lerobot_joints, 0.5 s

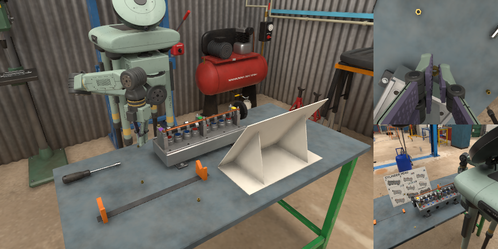R joints 94 106 -68 117 -66 101 -92, 561 -207 151, 0 -1 -100, -86 -51 0, 6. Torso joints 601. Base. Camera 1372 -467 652, -77 44 -47, 51 86 -3
{"j1.pos": 93.8, "j2.pos": 106.2, "j3.pos": -68.2, "j4.pos": 116.5, "j5.pos": -65.9, "j6.pos": 101.2, "j7.pos": -92.3, "grip.pos": 5, "t1.pos": 601.0, "forward.pos": 0.0, "left.pos": 0.0, "turn_left.pos": 0.0}

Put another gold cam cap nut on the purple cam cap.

{"j1.pos": 86.4, "j2.pos": 109.6, "j3.pos": -60.8, "j4.pos": 116.1, "j5.pos": -58.8, "j6.pos": 105.5, "j7.pos": -119.5, "grip.pos": 4, "t1.pos": 601.7, "forward.pos": 0.0, "left.pos": 0.0, "turn_left.pos": 0.0}
